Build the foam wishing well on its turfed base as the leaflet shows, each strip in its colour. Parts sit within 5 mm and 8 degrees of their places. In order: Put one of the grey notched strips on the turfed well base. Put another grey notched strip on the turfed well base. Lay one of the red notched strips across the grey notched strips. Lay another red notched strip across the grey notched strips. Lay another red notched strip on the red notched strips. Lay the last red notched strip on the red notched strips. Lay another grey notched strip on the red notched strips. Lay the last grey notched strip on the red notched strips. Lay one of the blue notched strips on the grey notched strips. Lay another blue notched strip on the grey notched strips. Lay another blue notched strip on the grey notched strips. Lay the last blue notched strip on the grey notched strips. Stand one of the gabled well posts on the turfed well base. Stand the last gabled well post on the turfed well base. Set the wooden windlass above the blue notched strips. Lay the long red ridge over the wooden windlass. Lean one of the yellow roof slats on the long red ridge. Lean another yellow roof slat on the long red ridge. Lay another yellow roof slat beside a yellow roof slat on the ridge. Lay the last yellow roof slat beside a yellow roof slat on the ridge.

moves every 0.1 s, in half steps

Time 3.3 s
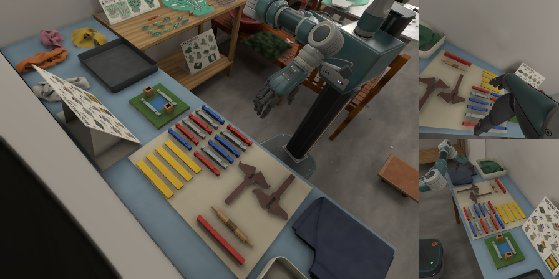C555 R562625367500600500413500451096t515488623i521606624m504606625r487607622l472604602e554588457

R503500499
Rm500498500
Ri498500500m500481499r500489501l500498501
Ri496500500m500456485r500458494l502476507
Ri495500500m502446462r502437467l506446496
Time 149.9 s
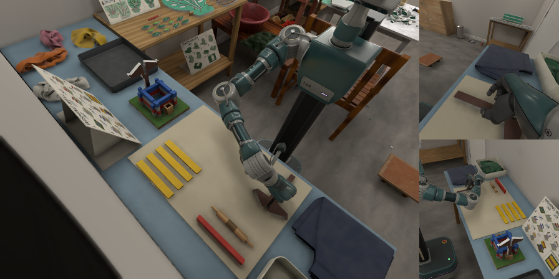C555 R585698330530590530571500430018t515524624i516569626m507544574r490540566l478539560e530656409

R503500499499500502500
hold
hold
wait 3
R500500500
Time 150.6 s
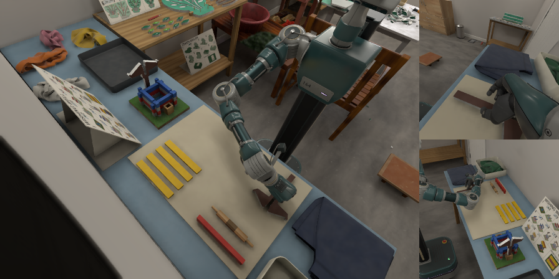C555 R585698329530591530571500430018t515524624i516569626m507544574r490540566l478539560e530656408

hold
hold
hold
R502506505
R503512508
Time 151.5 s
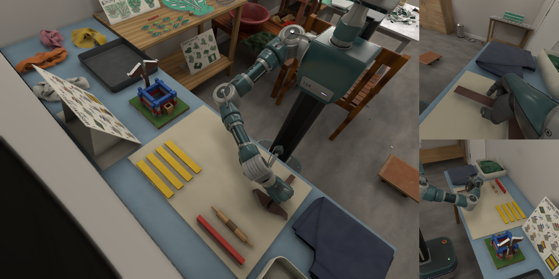C555 R585704331530591530571500430018t515524624i516569626m507544574r490540566l478539560e531658410

hold
hold
R503500499
hold
Rt500502500i499496499
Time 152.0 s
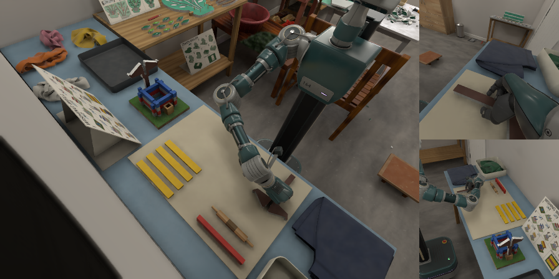C555 R585705331530591530571500430018t515524624i516569626m507544574r490540566l478539560e531659410

Rt500504500i500493499
Ri500494500
Rt500504500i500496500
Rt499503500i500496500
Rt500499500i500499500
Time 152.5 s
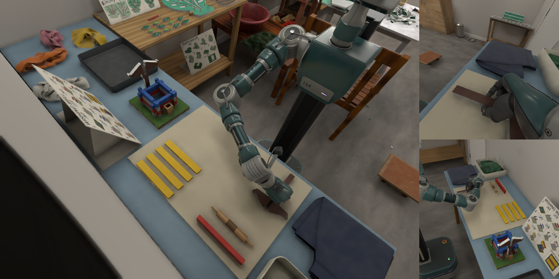C555 R585705331530591530571500430011t515528624i515563626m507544574r490540566l478539560e531659410

R502496501t500501499i501498499m500500499r500501499l501500499
R497476505500504504500t500503499i501497499m500500498r500501498l501501498
R486454516501508512500
R461440537501514522500t500503500e447446537
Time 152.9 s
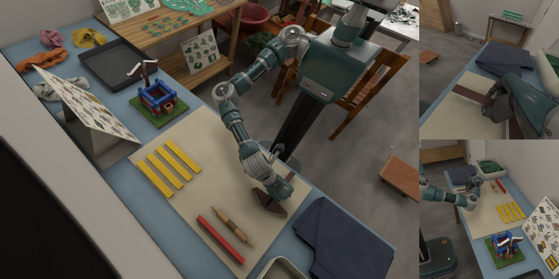C555 R583700332527592529569503428010t515528624i516562625m507544573r490541564l479540558e528656411

R437438561501522531500i500497500m500500499r500500499l500500499
R419440575500528538500
R412444581499528539500
R410448580500528542500
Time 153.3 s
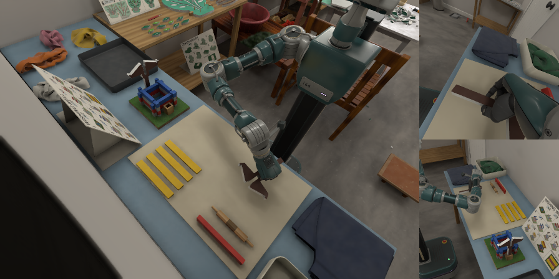C555 R566687346508596526552518417010t515528624i516562626m507544572r490541563l479540557e515642427

R410452580500530542500
R409456582503530541500e473440582
R408458581503528541500e480444581
R406458580502528543500e487452580
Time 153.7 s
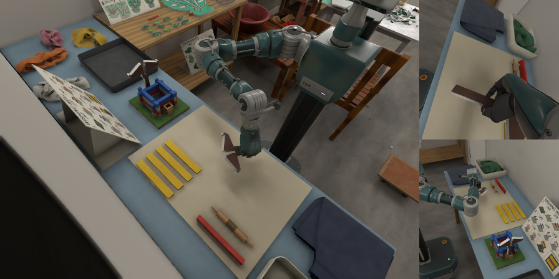C555 R546678363485595526526529408010t515528624i516562626m507544572r490541563l479540557e509630445

R406460580502530543500e493464583
R405460582502530543500e499470579
R405462582500528542500e504472581
R403464581502528543500e507476580
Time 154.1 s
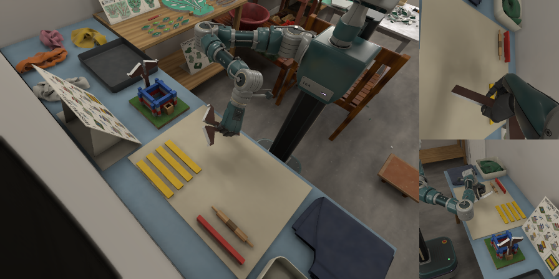C555 R524669381463587531496532405010t515528624i516562626m507544572r490541563l479540557e508623463

R403464581502530543500
R403468581503530541500
R401470580502530543500
R401470580502530543500
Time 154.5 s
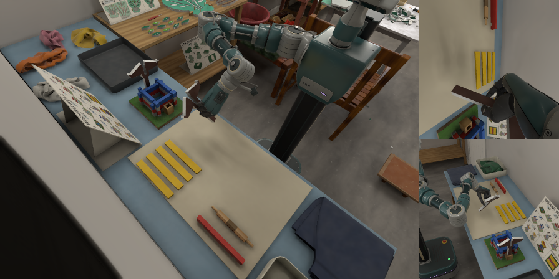C555 R503661398447574542466527410010t515528624i516562626m507544572r490541563l479540557e511620478

R401472580502530543500
R399476581500530542500
R399480581500528542500
R401486580503528541500
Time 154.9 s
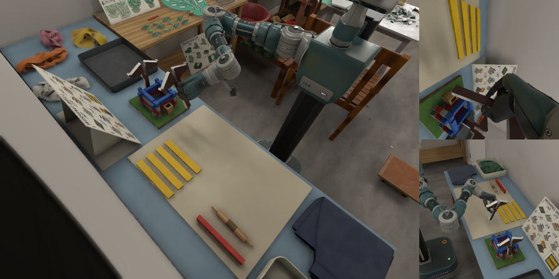C555 R481655416438557554441512420010t515528624i516562626m507544572r490541563l479540557e516622491

R408496574502526538500e519502535
R434514551503520528500
R464526530501512518500
R486522511
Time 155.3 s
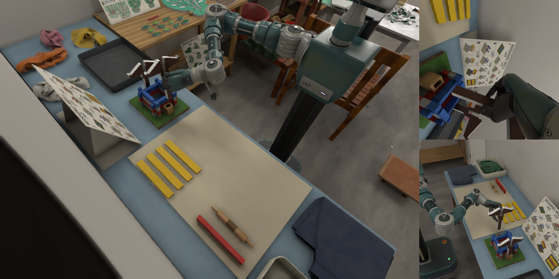C555 R466657428436543564429499430010t515528624i516562626m507544572r490541563l479540557e519622495

hold
R503500499502500501500
hold
hold
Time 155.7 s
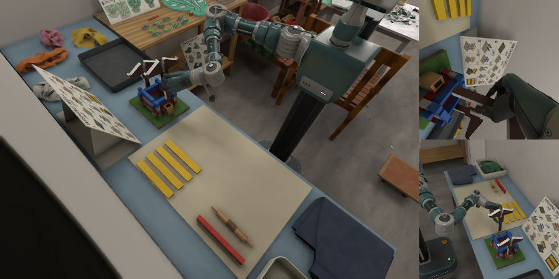C555 R466658428436542564429499430010t515528624i516562626m507544572r490541563l479540557e519623495

hold
hold
R504504502502498505500
R503512503502496510500
R503524503
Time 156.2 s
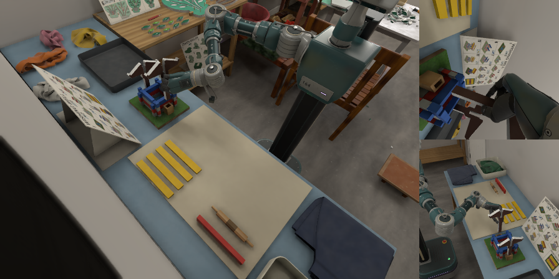C555 R466659429434539564430497429010t515528624i516562626m507544572r490541563l479540557e519623496

R504532502
R503538499502500501500
R503536499
R503526499
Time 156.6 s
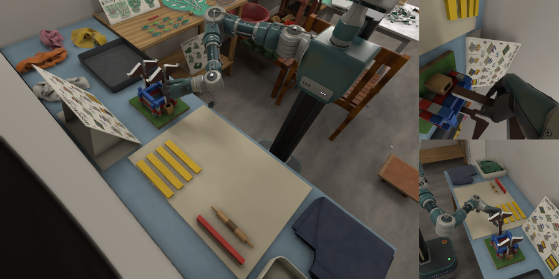C555 R465667429433538564430497429010t515528624i516562626m507544572r490541563l479540557e518625495

R504514500
R504506500
hold
hold
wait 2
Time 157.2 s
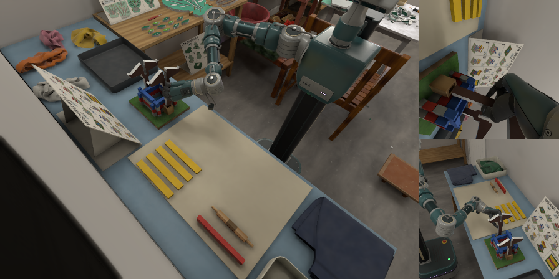C555 R466669429433538564430497429010t515528624i516562626m507544572r490541563l479540557e518626494

R503502499497500501500
R503506499
R503508499
R502508501500498500500
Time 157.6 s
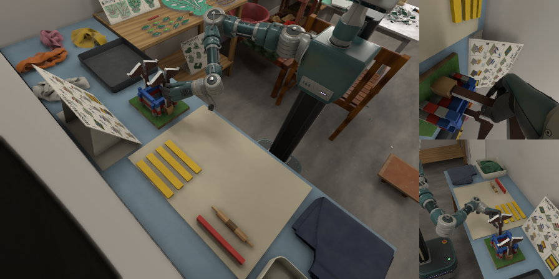C555 R466670429433538564430496429010t515528624i516562626m507544572r490541563l479540557e518626494

R502510501
R502510501
R503506499
hold
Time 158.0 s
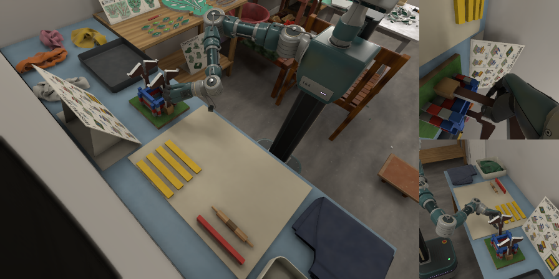C555 R465672429432538563431496428010t515528624i516562626m507544572r490541563l479540557e518627494

hold
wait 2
R504506502
R504516502498500499500
R504524500
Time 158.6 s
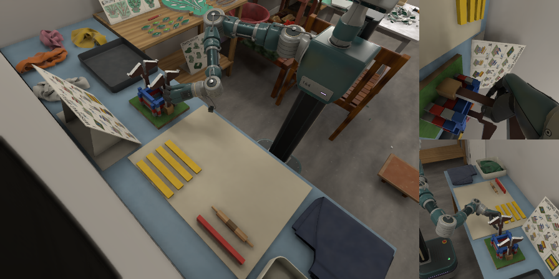C555 R466674429433539563431496428010t515528624i516562626m507544572r490541563l479540557e518627494

R503526499
R503528499
R503526499
R503520499
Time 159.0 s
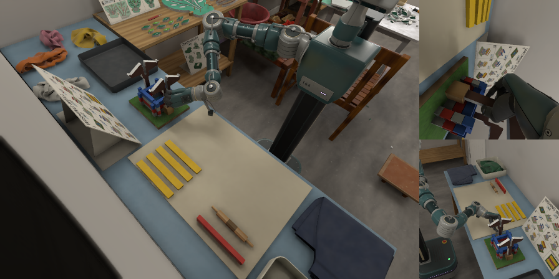C555 R466680429433539563431496428010t515528624i516562626m507544572r490541563l479540557e517629492

R503516499
hold
hold
hold
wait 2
